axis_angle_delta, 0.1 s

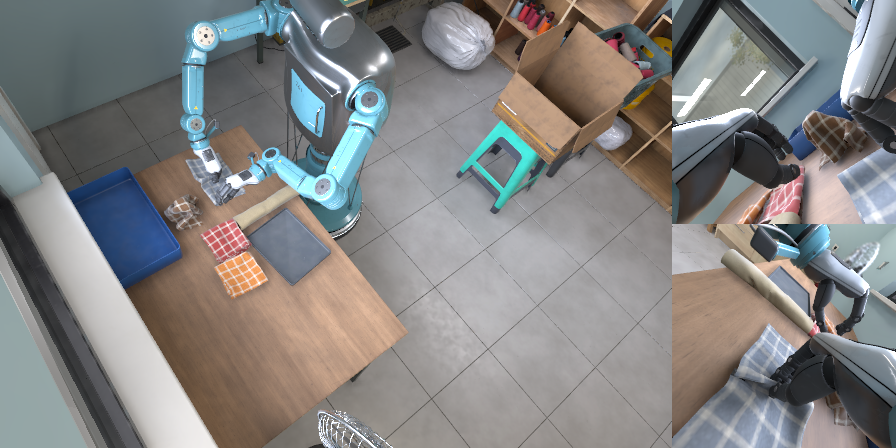R 520 -27 16, 0 0 -100, 11 99 0, 0, tips 15 35 125, 23 49 125, 5 51 125. L 566 111 82, 67 5 -74, -74 -6 -67, 18, tips 15 -30 124, 21 -63 125, 4 -63 125. Base. Camera 933 908 1505, -39 -31 -87, -78 61 13

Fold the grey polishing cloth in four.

right position: -0.1 -0.1 0.0; rotation: 0.12 0.91 0.40 0.1; gripper: 0.0; thumb: 0.2 2.6 -1.0; index: -0.4 -1.4 -0.6; middle: 0.0 -0.7 -0.4
left position: 0.0 0.0 0.0; gripper: 1.8; thumb: 0.0 0.0 0.0; index: 0.0 0.0 0.0; middle: 0.0 0.0 0.0
base: 0.0 0.0 0.0
